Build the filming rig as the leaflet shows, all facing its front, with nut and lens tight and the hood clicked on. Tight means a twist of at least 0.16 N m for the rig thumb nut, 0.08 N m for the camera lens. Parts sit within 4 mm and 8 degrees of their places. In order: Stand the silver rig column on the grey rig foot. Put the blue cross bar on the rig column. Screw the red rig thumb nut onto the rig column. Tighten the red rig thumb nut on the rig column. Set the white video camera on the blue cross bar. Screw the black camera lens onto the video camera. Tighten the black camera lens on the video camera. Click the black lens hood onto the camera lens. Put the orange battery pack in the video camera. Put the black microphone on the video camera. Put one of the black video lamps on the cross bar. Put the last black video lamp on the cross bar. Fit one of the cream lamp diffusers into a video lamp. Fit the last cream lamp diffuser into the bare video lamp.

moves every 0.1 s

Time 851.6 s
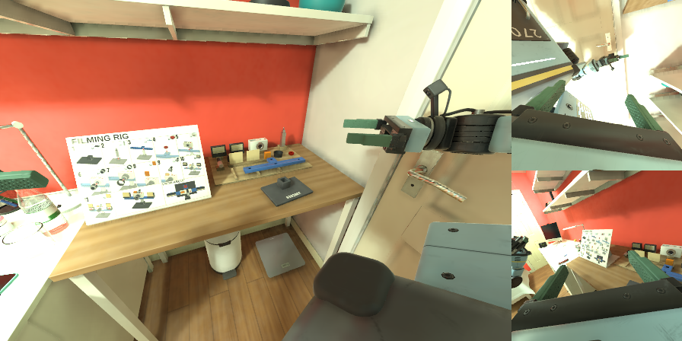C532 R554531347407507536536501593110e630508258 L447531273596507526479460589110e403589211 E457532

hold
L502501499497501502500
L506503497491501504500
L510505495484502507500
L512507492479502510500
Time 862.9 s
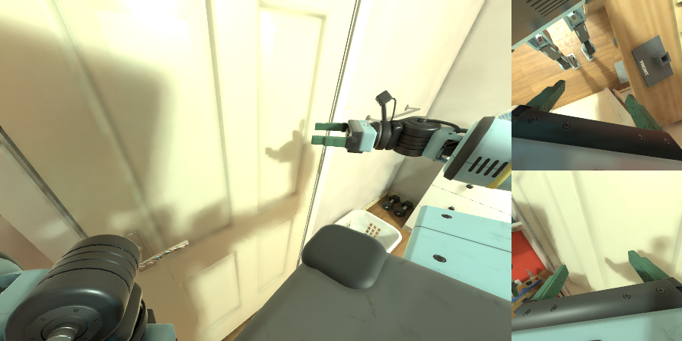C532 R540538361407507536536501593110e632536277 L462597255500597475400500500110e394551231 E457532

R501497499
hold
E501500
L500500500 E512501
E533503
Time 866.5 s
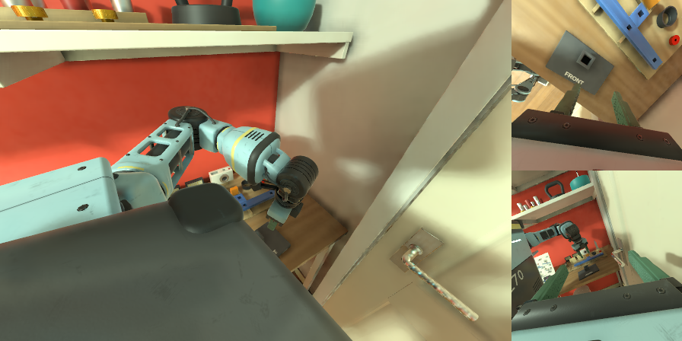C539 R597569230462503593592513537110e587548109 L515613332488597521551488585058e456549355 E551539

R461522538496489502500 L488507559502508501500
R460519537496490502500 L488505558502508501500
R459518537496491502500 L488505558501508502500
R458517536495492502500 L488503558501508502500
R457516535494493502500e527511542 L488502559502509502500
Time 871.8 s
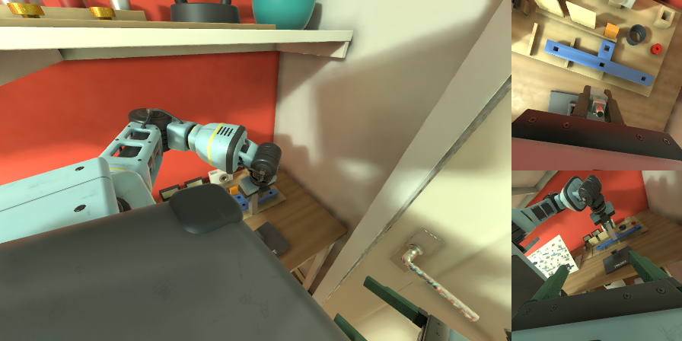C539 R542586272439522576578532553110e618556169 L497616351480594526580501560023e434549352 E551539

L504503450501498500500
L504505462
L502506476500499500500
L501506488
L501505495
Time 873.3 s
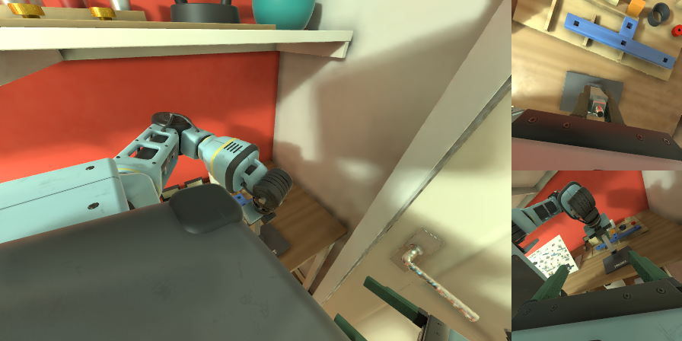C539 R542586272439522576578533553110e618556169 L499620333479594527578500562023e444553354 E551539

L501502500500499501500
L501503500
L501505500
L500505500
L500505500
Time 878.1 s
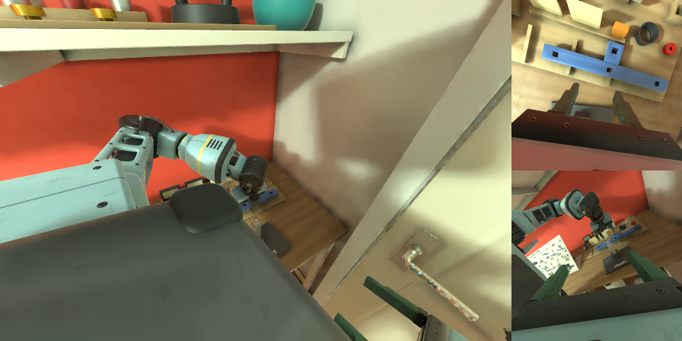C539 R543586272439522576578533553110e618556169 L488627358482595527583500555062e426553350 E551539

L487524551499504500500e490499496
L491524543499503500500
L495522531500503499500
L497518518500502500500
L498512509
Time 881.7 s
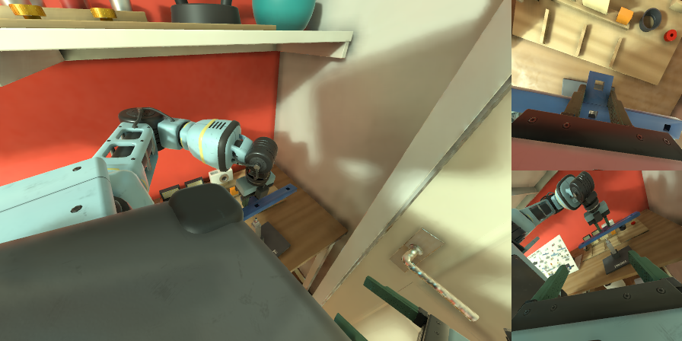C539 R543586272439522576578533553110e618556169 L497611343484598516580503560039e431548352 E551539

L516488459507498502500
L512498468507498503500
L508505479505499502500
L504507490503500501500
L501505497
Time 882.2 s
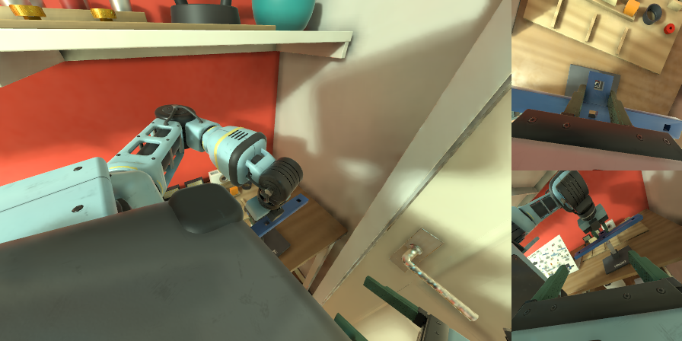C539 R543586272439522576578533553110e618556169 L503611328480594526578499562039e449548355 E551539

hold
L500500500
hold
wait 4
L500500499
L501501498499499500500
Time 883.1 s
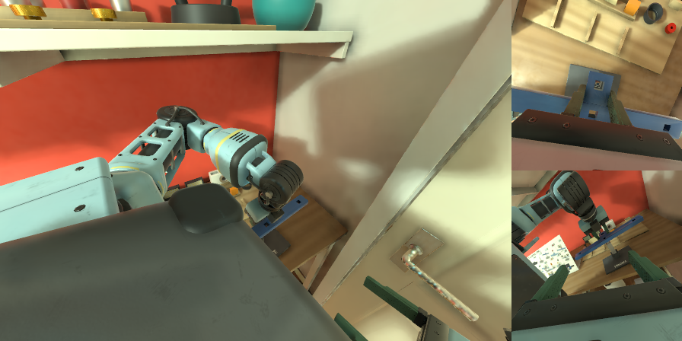C539 R543586272439522576578533553110e618556169 L503612328480595526578499562039e449549355 E551539

L502502498
L502501498500499500500
L502502498
L501503499
L500504500
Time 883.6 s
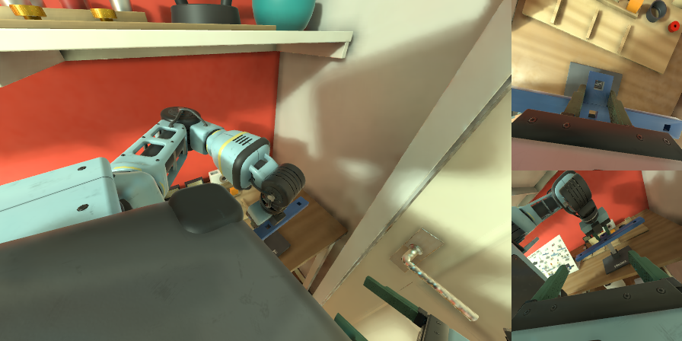C539 R543586272439522576578533553110e618556169 L504613327479595525577500563039e451549355 E551539

L500504500
L500504500
L500504500
L500505500
L500505500
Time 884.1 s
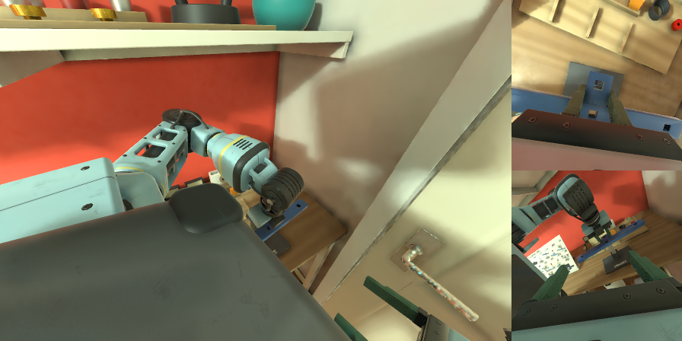C539 R543586272439522576578533553110e618556169 L503616327479595525577500563039e451551355 E551539

L500504500
L500504500
L500504499
L500504499
L500505500
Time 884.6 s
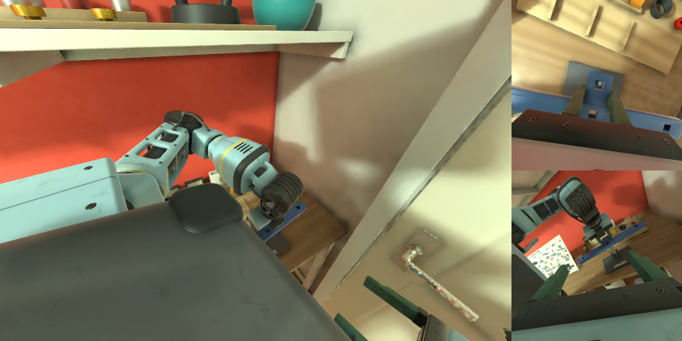C539 R543586272439522576578532553110e618556169 L504619328479594526577500563039e451552355 E551539

L500506500
L500508500
L500499501500500500500
L500497500499500499500
L501498499499500499500
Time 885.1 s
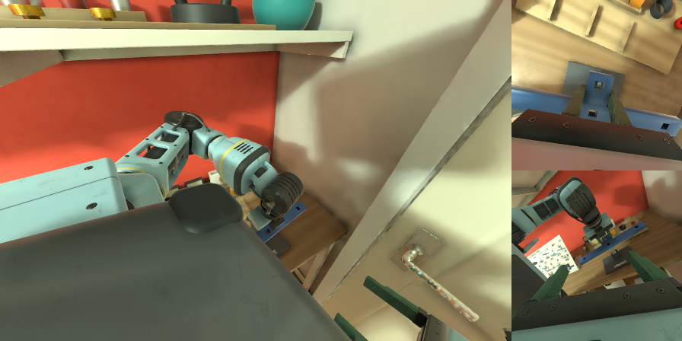C539 R543586272439522576578533553110e618556169 L503619328479595525577500564039e451552355 E551539

hold
L500499500
hold
hold
L500501500
L500503500
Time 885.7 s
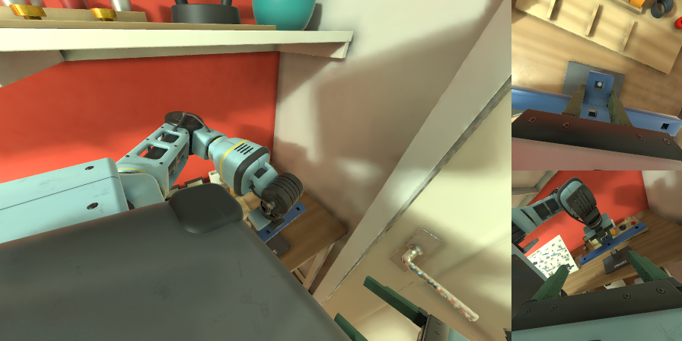C539 R543586272439522576578533553110e618556169 L503620328479594526577500563039e451553355 E551539

L500504500
L500506500
L500508500
L500508500
L500507499
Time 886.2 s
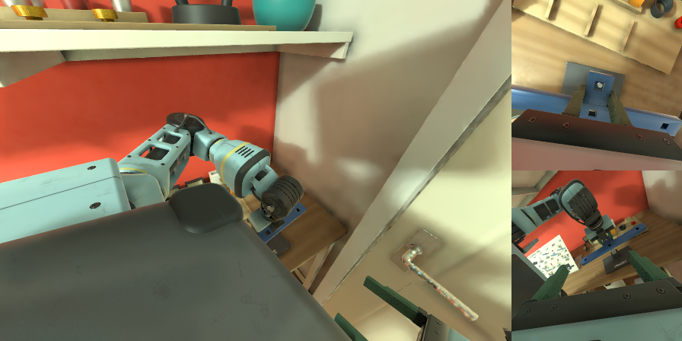C539 R543586272439522576578533553110e618556169 L504621328479594527578499563039e452553355 E551539

hold
hold
L500499499
L500491500
L500483500500500500500
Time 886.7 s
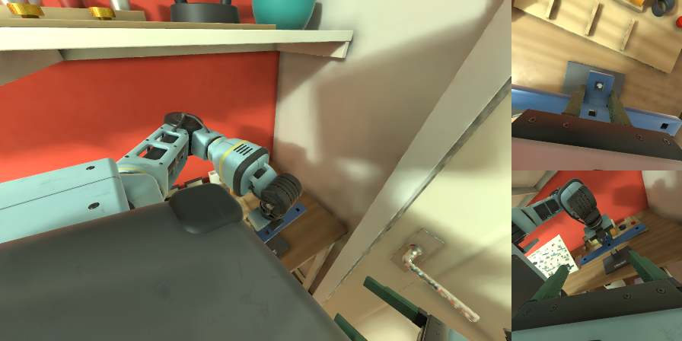C539 R543586272439522576578533553110e618556168 L503619328479595525577500563039e451553355 E551539

L500479499
L500484499
L500490500
L500495501501500500500
hold
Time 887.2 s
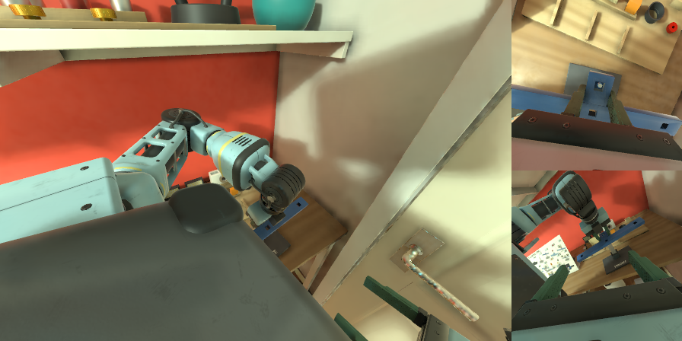C539 R543586272439522576578533553110e618556169 L503613328479594527578499563039e451550355 E551539

hold
L500499499
hold
hold
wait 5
L500497502496500497500
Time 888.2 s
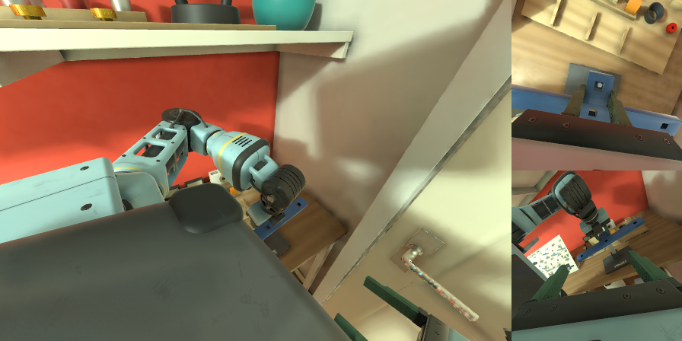C539 R543586272439522576578533553110e618556169 L503613328480594526578499563039e451550355 E551539

L499496504491499495500
L498496505489499494500
L498496505490500493500
L498497503493500495500
L499498502496500497500
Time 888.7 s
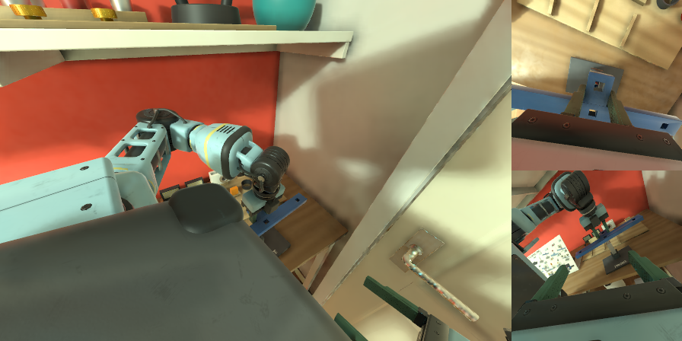C539 R543586272439522576578533553110e618556169 L503612330489599510577502563039e438550353 E551539

hold
L500499500499499499500
hold
hold
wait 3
L500499499500501500500
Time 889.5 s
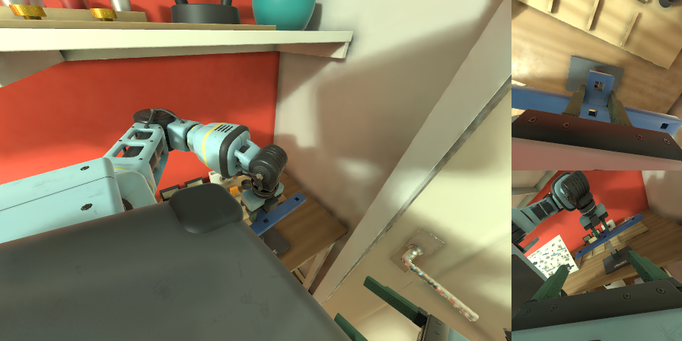C539 R543586272439522576578533553110e618556169 L502611330491599509577501564039e436550353 E551539

L500500498
L499502497501500500500
L499502496501500500500
L499502497
L500503499
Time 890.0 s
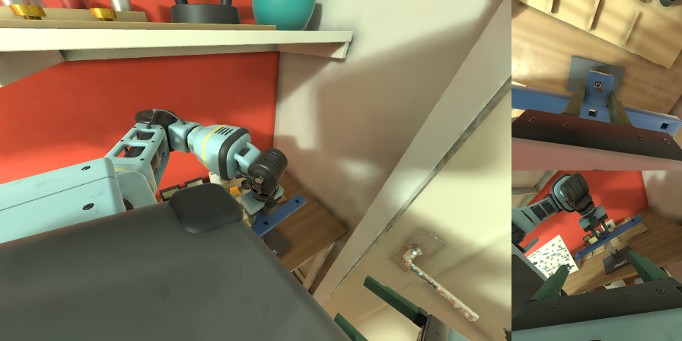C539 R543586272439522576578533553110e618556169 L502613329490599510577501563039e436550353 E551539

L500505500
L500505500
L500505500
L500504500
L500506500
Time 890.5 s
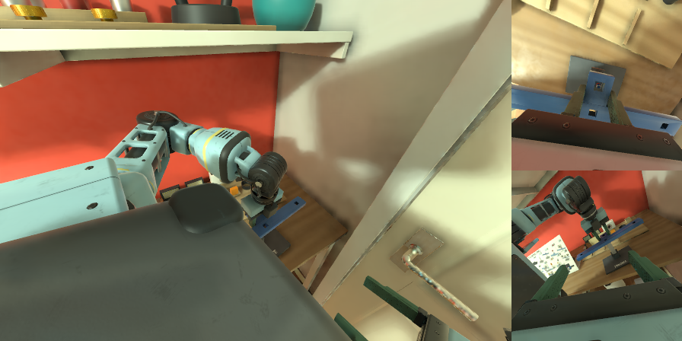C539 R543586272439522576578532553110e618556169 L502615329491599511577501563039e437551353 E551539

L500508500
L500499500
hold
L500499501500500499500
hold
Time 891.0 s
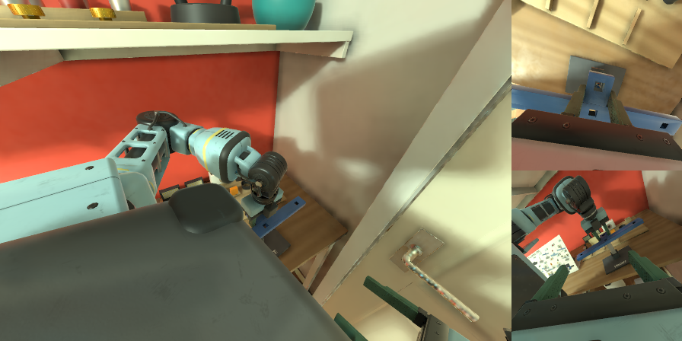C539 R543586272439522576578533553110e618556169 L502615329491599511577501563039e437551353 E551539

hold
hold
L500498500
L500496500
L500496499
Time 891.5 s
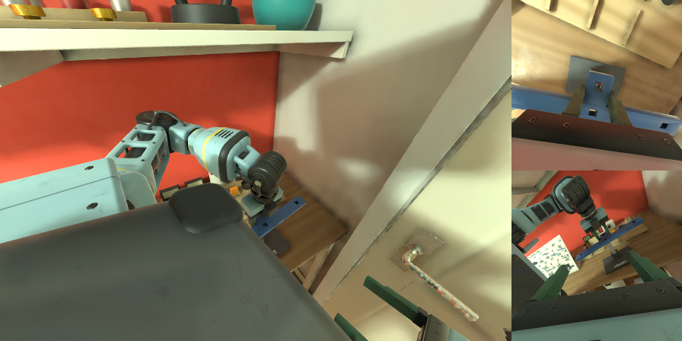C539 R543586272439522576578533553110e618556169 L502614329491599511577500563039e436551353 E551539

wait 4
L500499500
hold
hold
L501499499
L502499498499501499500
L503500497498501498500
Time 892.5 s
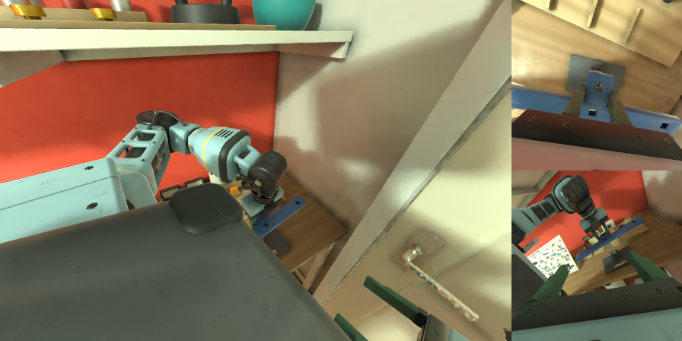C539 R543586272439522576578533553110e618556169 L503614328492599510578500563039e437551353 E551539

L503500497498501498500
L502500498
L501502498499500499500
L500504499
L500505500
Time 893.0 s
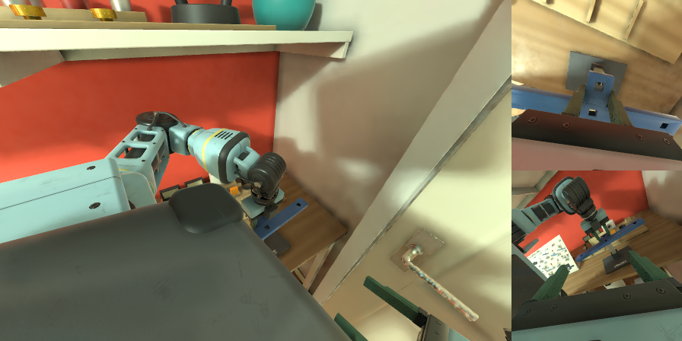C539 R543586272439522576578533553110e618556169 L503615328494599508578500562039e436551353 E551539

L500504500
L500504500
L500504500
L500504500
L500504500
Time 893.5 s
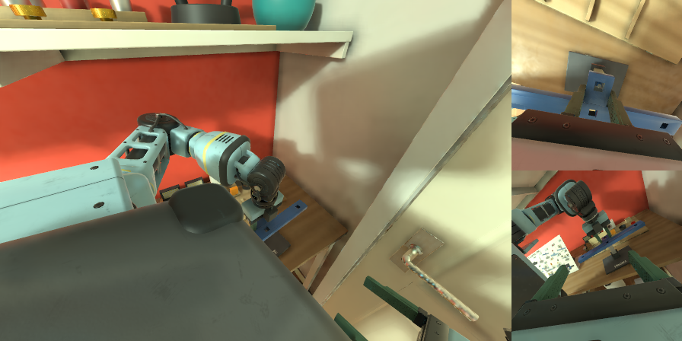C539 R543586272439522576578533553110e618556169 L503618328494599508578500562039e436552353 E551539

L501504500
L500504500
L500505499
L500505499
L500504500
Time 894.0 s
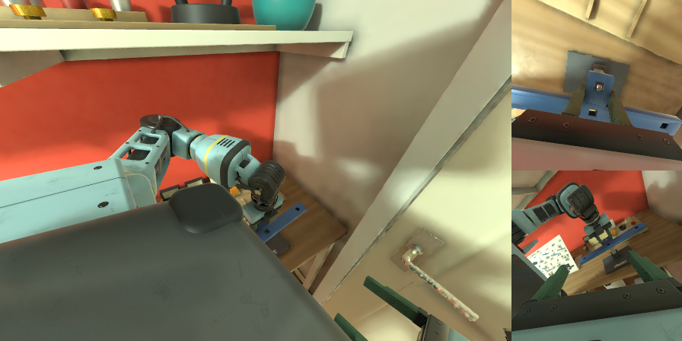C539 R543586272439522576578533553110e618556169 L503621328493599508578500562039e437554353 E551539

L500504500
L500504500
L500503500
hold
hold
L500499500
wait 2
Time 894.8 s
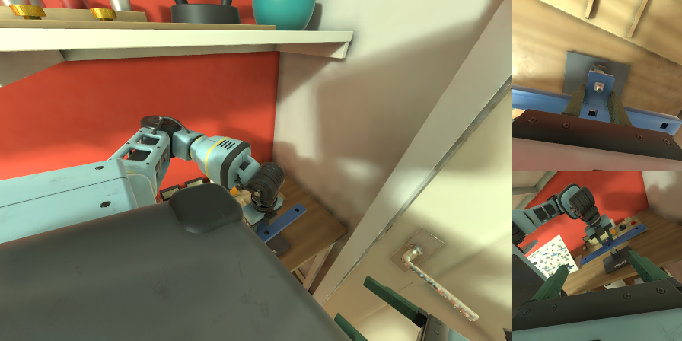C539 R543586272439522576578533553110e618556169 L503623328494599508578500562039e437554353 E551539

hold
L500500500500500500514
hold
hold
hold
L500496500
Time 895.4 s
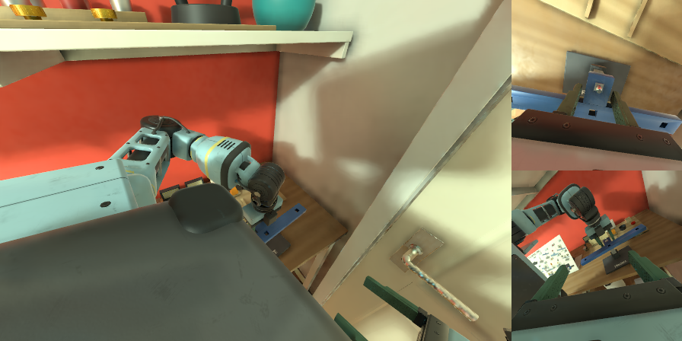C539 R543586272439522576578533553110e618556169 L503623328494599508578500562053e437554353 E551539

L501487499
L501479500500499500500
L501475504500495500500
L500475510500488499500
L499479517500481498500
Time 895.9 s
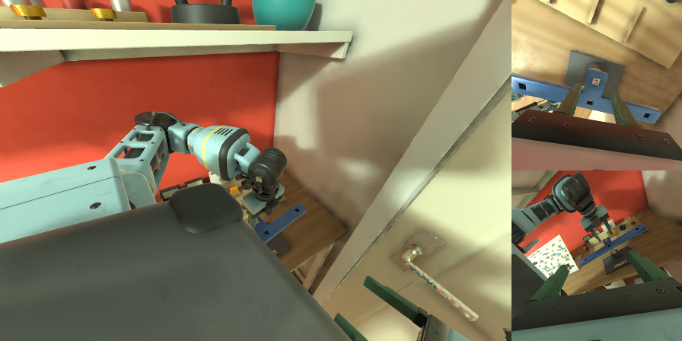C539 R543586272439522576578533553110e618556169 L504612330494599508572499569053e435551353 E551539

L498485523499475498508
L498489529499472497500
L498493533500470497500
L499496536500470498500
L499499539499470498500
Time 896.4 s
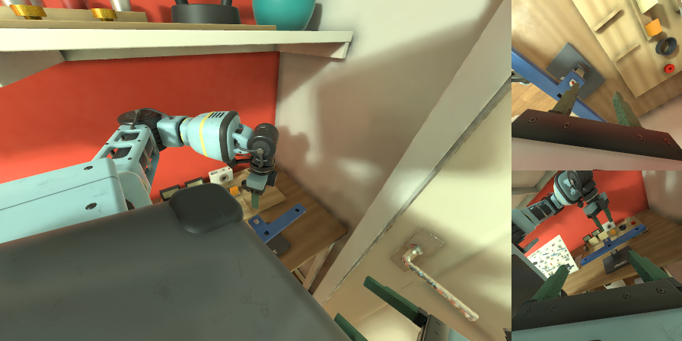C539 R543586272439522576578533553110e618556169 L503606346495600504527498596061e428549351 E551539

L499502541500470498500
L500506543500470499500e500498500
L501509544500470499500
L502511545500470499500
L502516545500470499500
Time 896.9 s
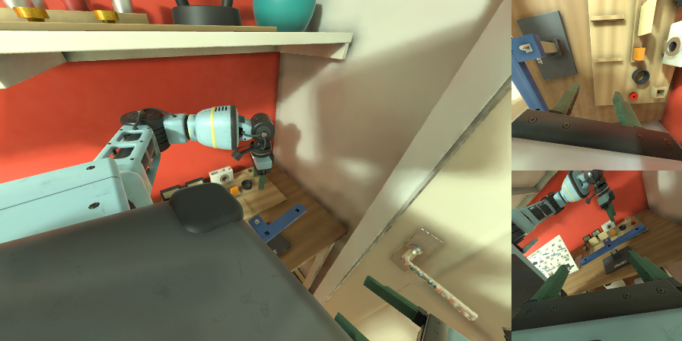C539 R543587273439522576578533553110e618556169 L503610370497600500469499595061e430550351 E551539

L503517545501470499500
L504520543501470499500
L505522541501470499500
L505524540501470499500
L506526537501470500500e527508504
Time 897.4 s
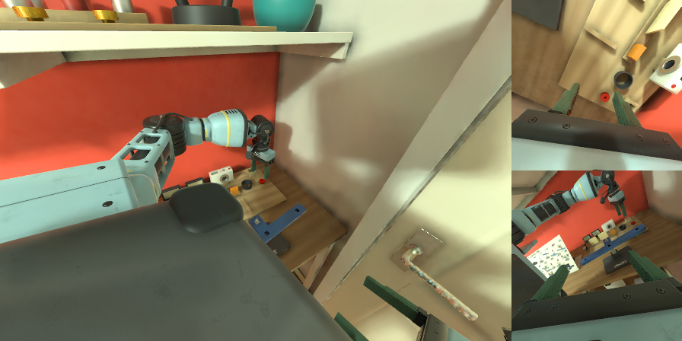C539 R543587272439522576578533553110e618556169 L505621394499600499422500563061e441554354 E551539

L507527534501470500500e531509504
L507527530501471500500
L506527526501472499500
L506528523501475499500
L505528518501480500500
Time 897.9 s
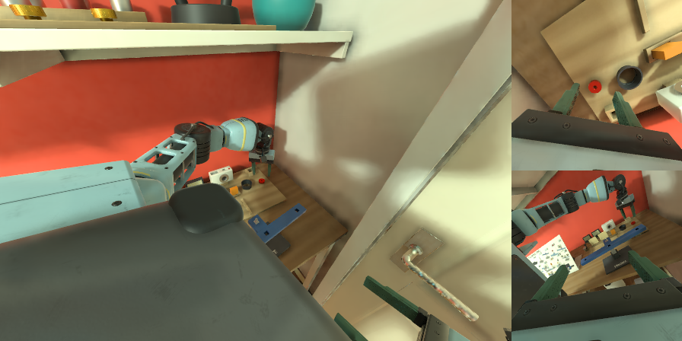C539 R543586272439522576578532553110e618556169 L507636410500600499401500513061e458561354 E551539

L504524511501487500500
L503516505501494500500
L501509502
L501504500
hold
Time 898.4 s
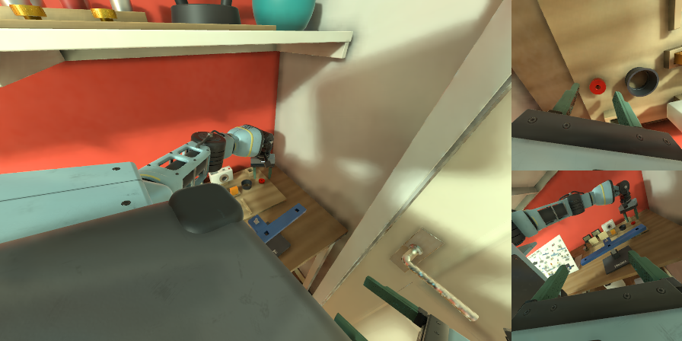C539 R543586272439522576578533553110e618556169 L508643413500600500400500500061e466566353 E551539

hold
hold
L499509498501499500500
L499517497
L499517497
